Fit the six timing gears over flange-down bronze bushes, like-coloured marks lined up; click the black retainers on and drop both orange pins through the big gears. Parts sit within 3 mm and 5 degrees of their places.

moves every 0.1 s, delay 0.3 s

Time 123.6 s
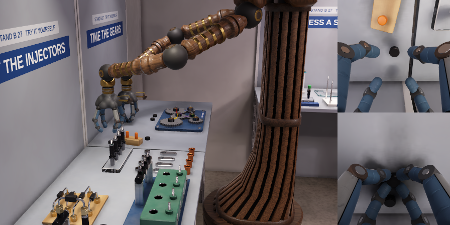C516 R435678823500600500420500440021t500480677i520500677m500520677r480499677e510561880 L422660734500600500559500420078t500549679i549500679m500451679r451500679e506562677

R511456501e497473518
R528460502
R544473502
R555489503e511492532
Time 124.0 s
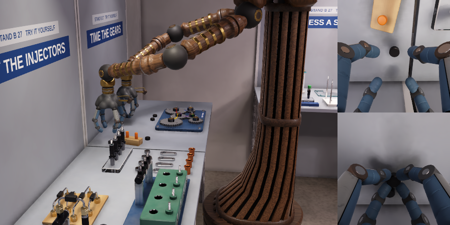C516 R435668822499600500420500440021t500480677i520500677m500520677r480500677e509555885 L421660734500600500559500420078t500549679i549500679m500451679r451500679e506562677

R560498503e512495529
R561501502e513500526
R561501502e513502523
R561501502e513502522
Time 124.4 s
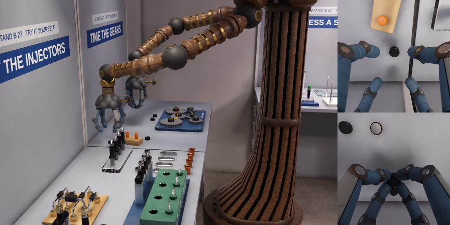C516 R452656823499600500420499440021t500480677i520500677m500520677r480500677e512546900 L422660734500600500559500420078t500549679i549500679m500451679r451500679e506562677

R561501503e512502519
R561501503e512504517
R559501502e511505514
R554501502e509506510
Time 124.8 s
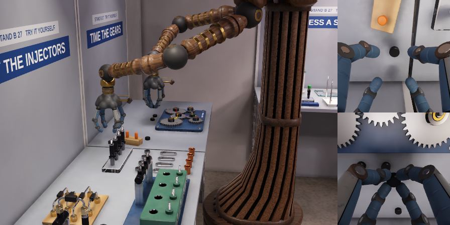C516 R478657824499600500420499440021t500480677i520500677m500520677r480500677e518545912 L422660734500600500559500420078t500549679i549500679m500451679r451500679e506562677

R543501502e507505508
R529500502
R516500501
R507500500
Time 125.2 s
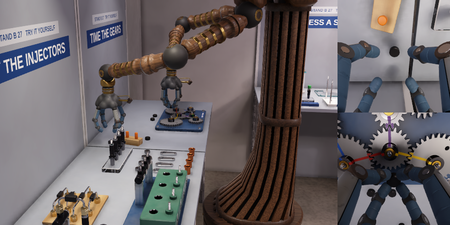C516 R503657825499600500420499440021t500480677i520500677m500520677r480500677e523547919 L422660734500600500559500420078t500549679i549500679m500451679r451500679e506562677

hold
R501500500500500499500
hold
R501499501
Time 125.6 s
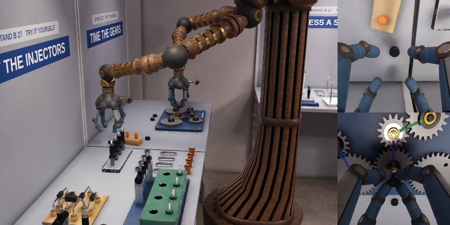C516 R511657825500600500420500440021t500480677i520500677m500520677r480500677e525548921 L422660734500600500559500420078t500549679i549500679m500451679r451500679e506562677

R502502501
R503508501
R502511501
R501510501i466502476
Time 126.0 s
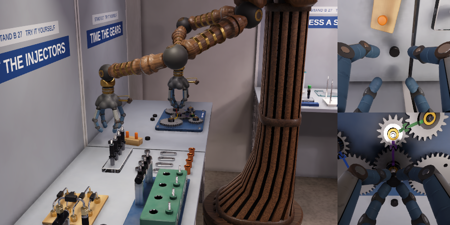C516 R511657825500600500420500440021t500480677i520500677m500520677r480500677e524548920 L422660734500600500559500420078t500549679i549500679m500451679r451500679e506562677

R501508501
R501506500
R501505500
R501505501
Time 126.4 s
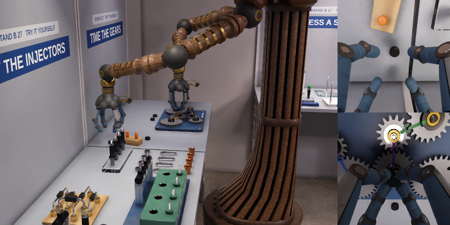C516 R512662825501600500420501440021t500480677i520500677m500520677r480500677e525551920 L422660734500600500559500420078t500549679i549500679m500451679r451500679e506562677

R502505501
hold
hold
hold
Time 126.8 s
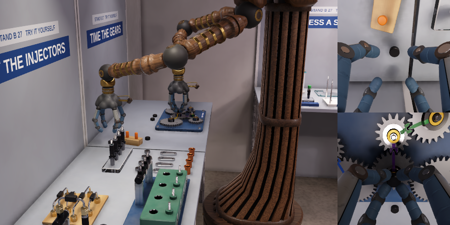C516 R511664825501600500420501440021t500480677i520501677m499520677r480500677e525553920 L422660734500600500559500420078t500549679i549500679m500451679r451500679e506562677

R502503500
R502508500t500522487i466500477m500466476r535500476
R501512501e499505496
R502515501
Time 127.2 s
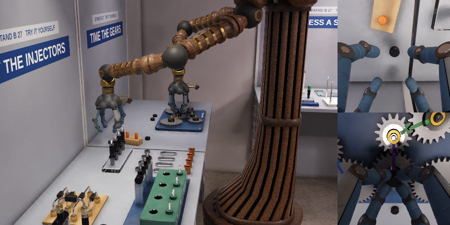C516 R511665825500600500420500440021t500480677i520501677m499520677r480500677e526553920 L422660734500600500559500420078t500549679i549500679m500451679r451500679e506562677

R502515501500500500500t500523486i467499478m501467478r534501477
R502513501
R502508501
R502503501
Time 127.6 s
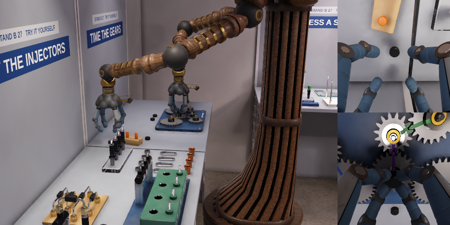C516 R511666825500600500420500440020t500480677i519501676m499520676r480499677e525553919 L422660734500600500559500420078t500549679i549500679m500451679r451500679e506562678

R502502501
hold
hold
hold
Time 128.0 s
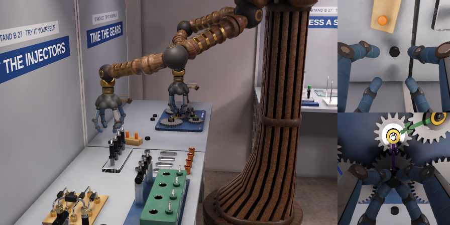C516 R511666825500600500420500440021t500480677i520500676m499520676r480499677e525554919 L421661734500600500559500420078t500549679i549500679m500451679r451500679e506562678

R502500501
R502497501
R502497501
hold
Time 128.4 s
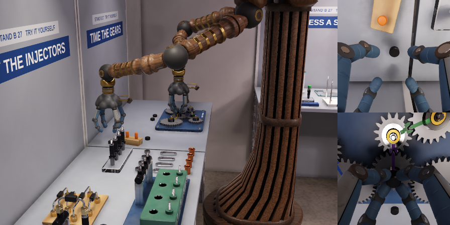C516 R511666825500600500420500440021t500480677i520500676m499520676r480499677e525554919 L422660734500600500559500420078t500549679i549500679m500451679r451500679e506562677

hold
R502498501t500512494i482500490m500482490r519500490
R502499501t500499500i499500500m500499500r501500500
Ri501500500m500501500r499500500
R502498501t500499499i501500499m500501499r499500499
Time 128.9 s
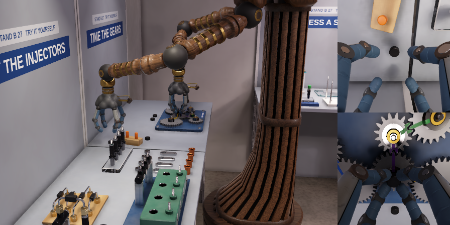C516 R511665825500600500420500440022t500480678i520500677m499520677r479500678e526553920 L422660734500600500559500420078t500549679i549500679m500451679r451500679e506562677

R502492501t500498499i502500499m500501499r499500499
R498484501t500497500i502500500m500501499r499500499
R483479503t500491501i510500501m501509500r491500500e495483501
R466480504t500485501i516499501m501515501r485500500e492480498
R450491506t500481501i520499501m501520501r480500501e491487493
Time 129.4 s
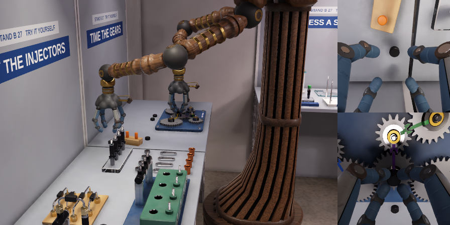C516 R512663825500600500420500440027t500477677i522501677m499523677r477500678e526553920 L422660734500600500559500420078t500549679i549500679m500451679r451500679e506562677

R440502508t500482501i519500501m500519501r481500501e491496489
R440506509i513500501m500513501e491500487
R447506508e491502486
R463504506e493503488
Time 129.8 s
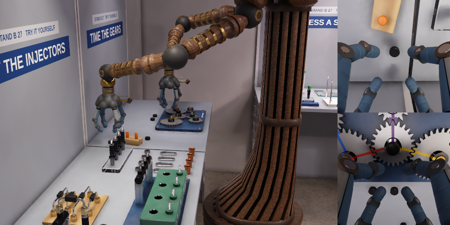C516 R494657827501600500420501440059t500460678i538500678m500539678r461500678e523546919 L422660734500600500559500420078t500549679i549500679m500451679r451500679e506562677

R478502504
R491501502i501500500
hold
R501499501
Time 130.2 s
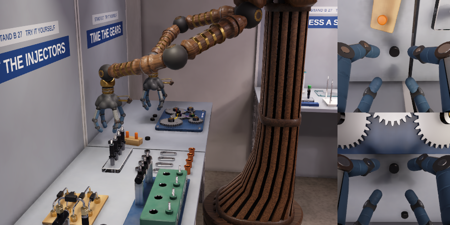C516 R474660830501600500420501440077t500452679i548500679m500548679r451500679e519546914 L421660734500600500559500420078t500549679i549500679m500451679r451500679e506562677

hold
R501501501t500503500i498500500m500498500r502500500
R501510500t500509500i492500500m500492500r508500500
R501521500t500512500i488500500m500488500r512500500
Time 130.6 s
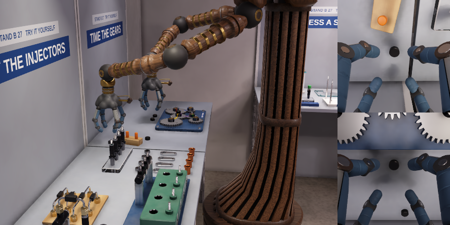C516 R472660830500600500420500440077t500452679i549500679m500548679r451500679e519546913 L422660734500600500559500420078t500549679i549500679m500451679r451500679e506562677

R502531501t500512500i488500500m500488500r512500500e500519491
R502535501t500513500i488500500m500488500r512500500e501521490
R501529500500500501500t500513500i488500500m500488500r512500500e501519491
R501519501t500513500i488500500m500488500r512500500e501512494
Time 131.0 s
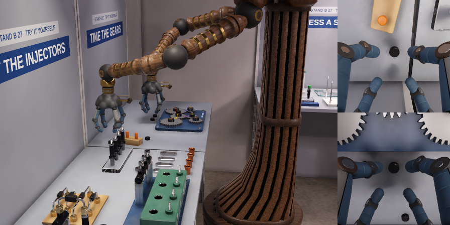C516 R472667830501600500420501440060t500461679i541500679m500540679r459500679e519550912 L422660734500600500559500420078t500549679i549500679m500451679r451500679e506562677

R501509501t500506500i487500500m500488500r513500500
Rt500505500i494500500m500494500r506500500
Ri494500500m500495500r506500500
R502501501t500508496i491500494m501490494r509500494
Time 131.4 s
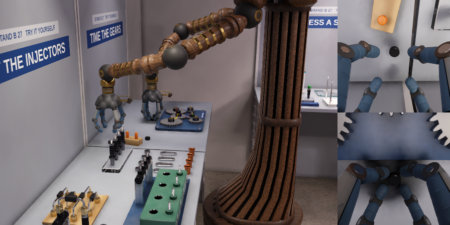C516 R472678830500600500420500440030t500477679i527500679m500527679r473500679e519557908 L421660734500600500559500420078t500549679i549500679m500451679r451500679e506562677

Rt500514492i481500488m501480488r519500488
Rt500514492i481500488m501480488r519500488
R501499501t500515491i480500488m500479487r520500488
R501492501t500522486i469500480m500468479r530500480
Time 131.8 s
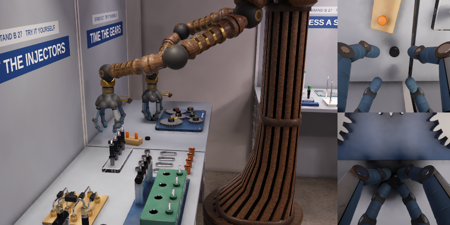C516 R472678830500600500420500440023t500479679i522500679m500522679r479500679e519557908 L422660734500600500559500420078t500549679i549500679m500451679r451500679e506562677

R501482500t500524484i467500477m500466476r533500477
R501465501t500524484
R505453503i468499477m501466476e499472513
R522458513e507471524
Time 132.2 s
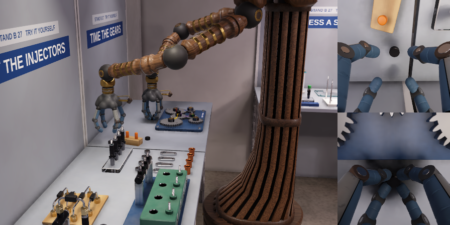C516 R472676830500600500420500440021t500481678i520501677m499521678r480500677e519556909 L421660734500600500559500420078t500549679i549500679m500451679r451500679e506562677

R540471525e519480535
R551486533e528488541
R556497536e531493539
R553502534e531495535
